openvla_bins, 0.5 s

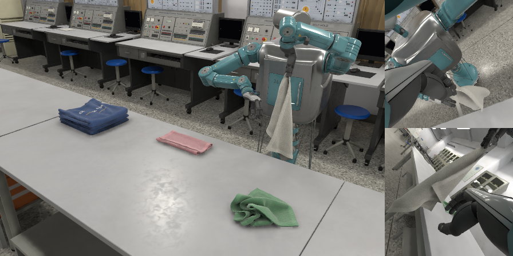R 324 -57 1668, 0 100 -9, 26 -9 -96, 37, tips 15 21 124, 21 73 125, 4 73 126. L 433 -242 1473, -8 97 24, -43 19 -88, 0, tips 15 -38 125, 21 -49 125, 4 -48 126. Base. Camera 1598, 0 -91 -42

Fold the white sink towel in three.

158 126 129 108 70 167 100 128 128 128 128 128 128 128 128 128 128 128 128 128 128 128 0 128 128 128 128 128 128 128 128 128 128 128 128
